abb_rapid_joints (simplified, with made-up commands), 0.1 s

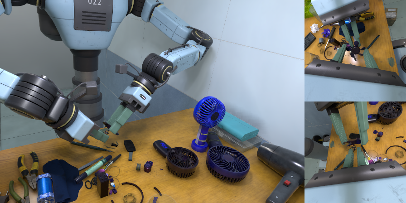R joints 54 40 -69 87 -74 63 -70, 448 -100 78, -12 70 -70, 98 17 0, 12. L joints 65 25 -87 95 77 -40 135, 444 -68 98, 12 -70 -71, -91 20 -35, 53. Torso joints 234. Camera 885 -271 405, -73 54 -42, 55 83 12
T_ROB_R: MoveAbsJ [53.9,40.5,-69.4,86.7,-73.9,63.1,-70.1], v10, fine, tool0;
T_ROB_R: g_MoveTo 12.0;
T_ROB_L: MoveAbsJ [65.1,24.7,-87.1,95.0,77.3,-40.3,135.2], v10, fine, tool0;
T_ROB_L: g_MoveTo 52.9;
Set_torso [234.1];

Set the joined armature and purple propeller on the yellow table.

T_ROB_R: MoveAbsJ [55.4,42.1,-69.2,87.4,-74.0,64.9,-69.6], v100, fine, tool0;
T_ROB_L: g_MoveTo 43.3;
